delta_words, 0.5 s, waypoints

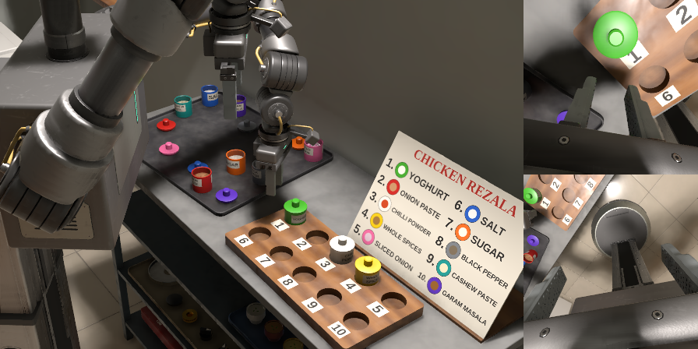R -52 612 1159, 0 100 0, -4 0 -100, 110. L 24 993 1444, 0 100 0, -35 0 -94, 34. Base. Camera 1110, 0 56 83, 100 0 0

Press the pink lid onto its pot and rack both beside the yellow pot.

R right 0 tipaway 0 L left 132 down 13 away 151 tipaway 0 B500500500
